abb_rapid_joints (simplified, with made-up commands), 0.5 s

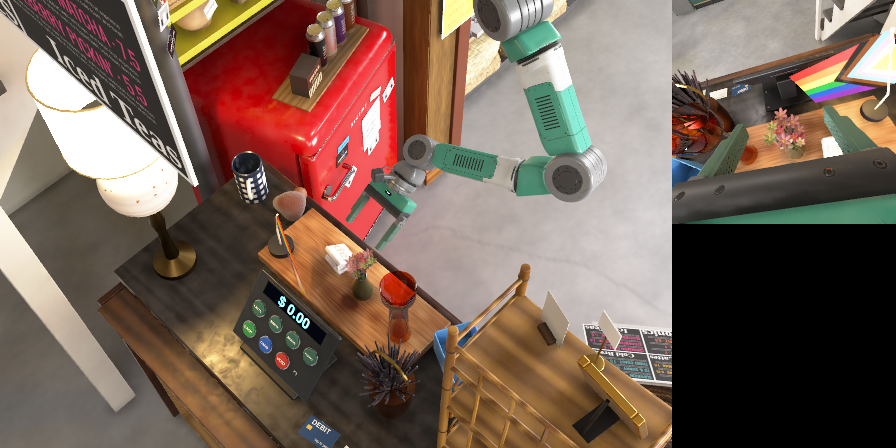R joints 21 53 146 124 28 -67 91, -121 -351 1167, -17 -79 -59, -98 21 0, 92. Torso joints 570. Base. Camera 541 -1153 2783, -38 40 -83, 80 60 -7
MoveAbsJ [21.3,53.5,145.9,124.1,28.4,-67.2,90.5], v10, fine, tool0;
g_MoveTo 91.9;
Set_torso [569.7];
Set_base [0.0,0.0,0.0];

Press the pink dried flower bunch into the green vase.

MoveAbsJ [21.1,55.6,144.4,132.0,25.5,-72.3,93.9], v100, fine, tool0;
Set_base [0.1,0.0,0.0];
